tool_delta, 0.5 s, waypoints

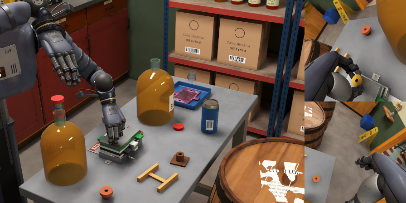R -262 527 1156, 0 100 0, 68 0 -73, 96, tips 15 -12 123, 21 106 124, 4 106 125, -13 107 122, -28 104 102. L -160 893 1362, 0 100 1, -40 -1 92, 20, tips 14 -29 124, 24 -63 125, 6 -64 125, -10 -40 58, -22 -40 53. Camera 987, 0 47 88, 100 0 0

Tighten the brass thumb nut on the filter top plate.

R499501500500500500500 L499499500500501622485t503476492i498513496m500510496r500497497l500498498
